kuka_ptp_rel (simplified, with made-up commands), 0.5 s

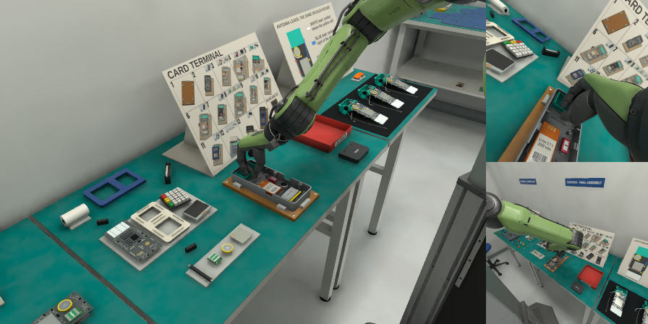R joints -44 54 109 -64 108, 230 -488 853, 0 -2 -100, 36 -93 1, 5, tips 15 37 124, 24 57 125, 6 57 125, -10 40 63. Torso joints 834. Base. Camera 652 197 1443, -41 -71 -57, -87 50 0

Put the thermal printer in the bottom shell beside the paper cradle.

PTP_REL {A1 0.53, A2 -0.77, A3 -0.65, A4 0.34, A5 -0.85}
GRIP(5.5)
SET_ring({ring_x 0.0, ring_y -0.2, ring_z 1.1})
SET_torso({t1 23.1})
